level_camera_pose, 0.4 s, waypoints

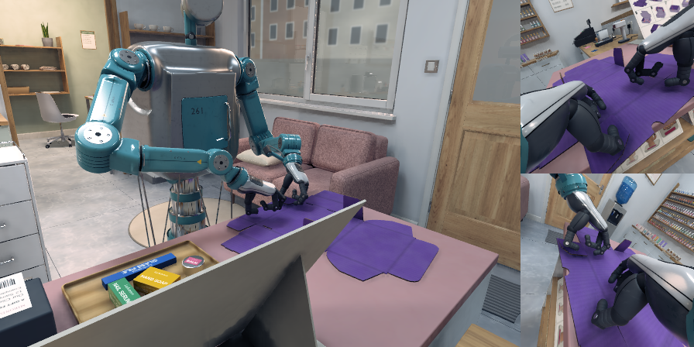R 23 408 886, 14 97 19, 99 -15 4, 24, tips 16 20 106, 17 74 108, 6 43 74. L 99 415 974, -30 90 -31, -62 6 78, 24, tips 18 -20 106, 17 -74 108, 6 -44 74. Base. Camera 1223, 1 31 95, 100 -2 0
R506602471514597519599485504024t500500500i500500500m500500500 L525604493470590469438506578024t500500500i500500500m500500500 B500500500

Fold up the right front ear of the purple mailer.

R499599465511599507591487539024t501500500 L524607493471590469439507579022t497498502
